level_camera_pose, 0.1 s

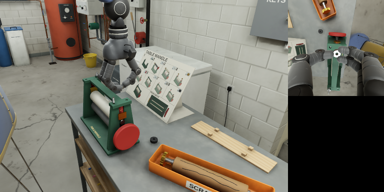R -76 306 668, 1 100 1, -82 2 -57, 9, tips 0 -17 158, 15 14 160, -15 14 160. Camera 581, 1 45 89, 100 -2 0
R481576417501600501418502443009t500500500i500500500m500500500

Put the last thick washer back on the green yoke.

R475581414500600500418500443000t500505498i500494497m500494497
